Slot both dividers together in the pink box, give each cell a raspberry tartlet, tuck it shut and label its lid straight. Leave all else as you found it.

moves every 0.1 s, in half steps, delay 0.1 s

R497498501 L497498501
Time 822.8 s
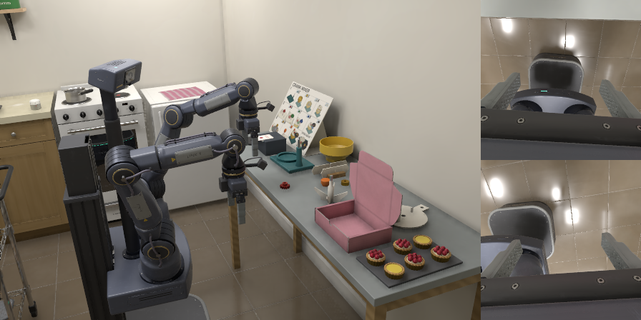C522 R487663544500600500527500404110e411612528 L500644631500600500527500404110e432615656

R497496501 L497496501
R497488501e500490500 L497490501e500490500
R497478501e500480500 L497480501e500478500
R497468501e500468500 L497468501e499468502
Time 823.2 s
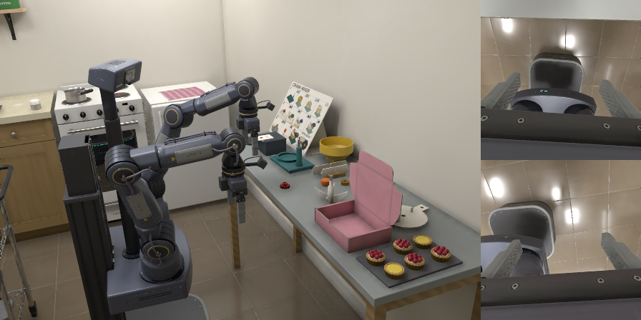C522 R487661544500600500527500404110e411611528 L500643631500600500527500404110e432615656

R497462501e500462500 L497460501e500462500
R500452500e502456501 L497452501e503458499
R498446499e502456501 L498446499e506458496
R497448501e502456501 L497448501e503458497
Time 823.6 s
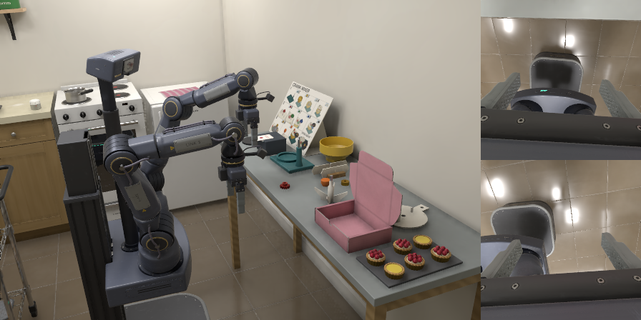C522 R487652544500600500527500404110e411604528 L500634631500600500527500404110e432607655

R497452501e500456500 L497452501e501458498
R497456501e500456500 L497456501e500456500
R497456501e500458500 L497456501e500458500
R497454501e500458500 L497456501e502458501
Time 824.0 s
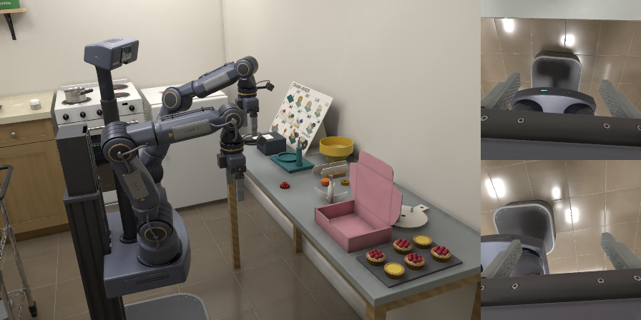C522 R487642544500600500527500404110e411594528 L500624631500600500527500404110e433598655

R497456501e500458500 L497458501e500458500
R497456501e500458500 L497456501e500458500
R497458501e500458500 L497456501e500458500
R497460501e500458500 L497458501e499458502
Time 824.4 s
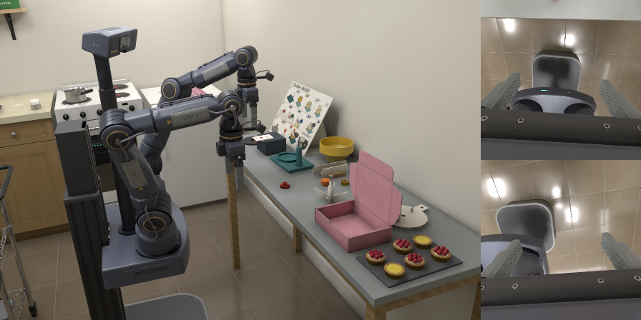C522 R487633544500600500527500404110e411585528 L500615631500600500527500404110e433589655

R497456501e500458500 L497458501e500458500
R497456501e500458500 L497458501e500458500
R497456501e500458500 L498456499e500458500
R497456501e500458500 L497456501e500458500
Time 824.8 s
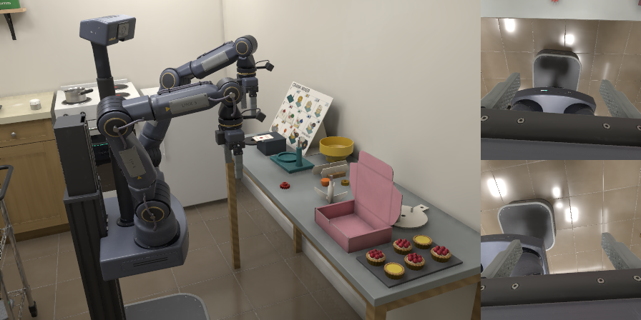C522 R487625544500600500527500404110e411577528 L500606631500600500527500404110e433581655

R497458501e500458500 L497458501e499458502
R497456501e500456500 L497456501e500456500
R497454501e500456500 L497454501e500456500
R497454501e500456500 L496454501e500456500
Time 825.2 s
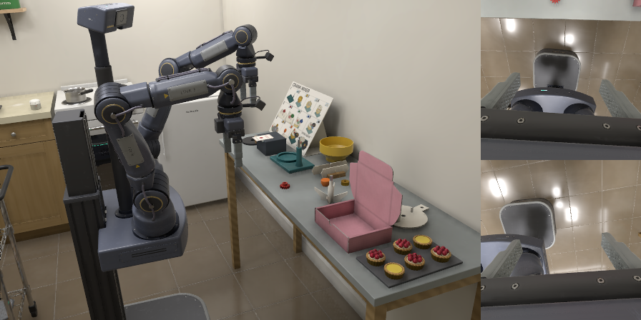C522 R487616544500600500527500404110e411568528 L500597631500600500527500404110e433572655

R497458501e500458500 L496458501e499458502
R497456501e500458500 L497456501e500456500
R497456501e500456500 L497456501e500456500
R497462501e500456500 L497462501e497456501
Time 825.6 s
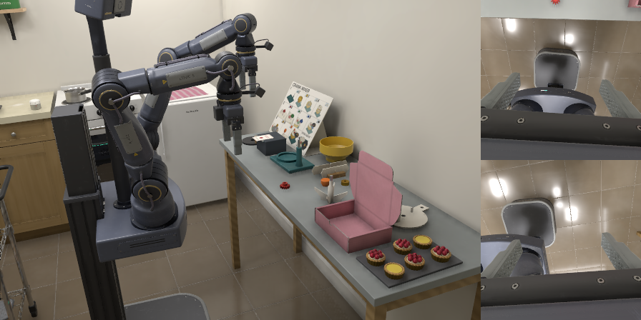C522 R487607544500600500527500404110e411559528 L500588631500600500527500404110e433563655

R497470501e498460499 L497470501e494456504
R497480501e498472499 L497480501e497470503
hold
hold
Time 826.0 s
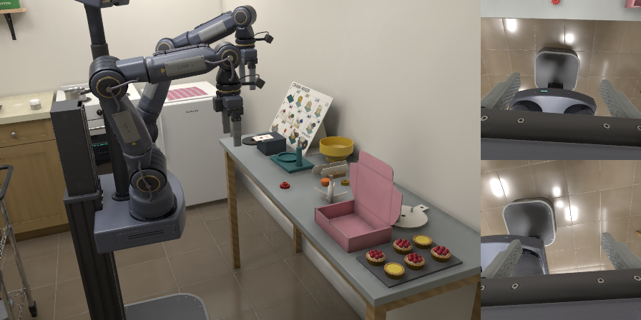C522 R487601544500600500527500404110e411551528 L500583630500600500527500404110e432554656

hold
hold
R496496501
B503496500
B507487499
